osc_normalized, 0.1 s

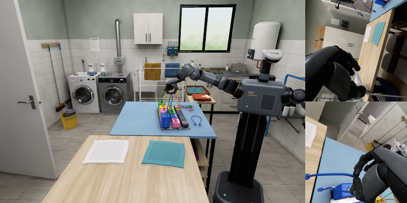R 396 -594 342, -4 -4 -100, -4 -100 4, 0, tips 19 40 108, 25 54 109, 6 45 63, -14 43 56. L 535 203 319, 63 -20 -75, -1 97 -26, 36, tips 17 -21 124, 26 -73 124, 6 -73 124, -15 -73 121. Base. Camera 1575 -151 736, -84 -42 -34, -45 89 0

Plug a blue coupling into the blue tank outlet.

[-0.027, 0.087, -0.021, -0.002, -0.022, 0.022, 1.00, 0.000, 0.000, 0.000, 0.000, 0.000, 0.000, 0.000, 0.000, 0.000, 0.000, 0.000, 0.000, 0.000, 0.000, 0.000, 0.000, 0.000, 0.000, 0.25, 0.000, 0.000, 0.000, 0.000, 0.000, 0.000, 0.000, 0.000, 0.000, 0.000, 0.000, 0.000, 0.000, 0.000, 0.000]
